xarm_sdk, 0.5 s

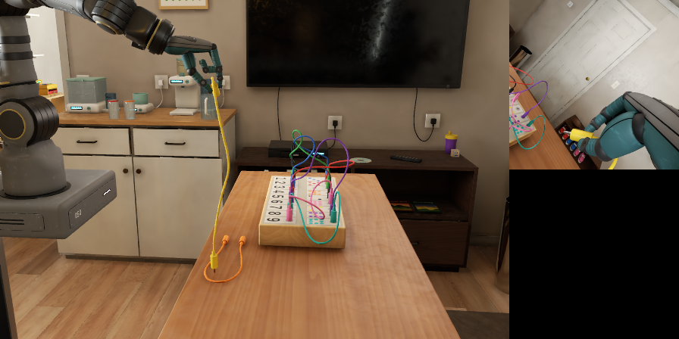R 492 -74 385, 37 12 -92, 88 27 39, 2, tips 13 29 105, 15 49 105, 6 38 53. Base. Camera 664 -977 465, -10 96 -26, 99 10 0
arm.set_servo_cartesian([492.0, -73.6, 384.7, 157.0, -0.1, 107.1])
arm.set_gripper_position(20)
arm.move_thumb(13.4, 28.7, 104.7)
arm.move_index(14.7, 48.9, 105.4)
arm.move_middle(5.6, 37.7, 52.8)
base.move(0.0, 0.0, 0.0)

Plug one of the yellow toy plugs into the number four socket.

arm.set_servo_cartesian([492.0, -74.1, 384.8, 157.0, -0.1, 107.1])
arm.set_gripper_position(0)
arm.move_thumb(16.4, 43.7, 98.7)
arm.move_index(15.3, 34.5, 99.3)
arm.move_middle(5.6, 37.7, 52.9)
base.move(0.0, -0.1, 0.0)
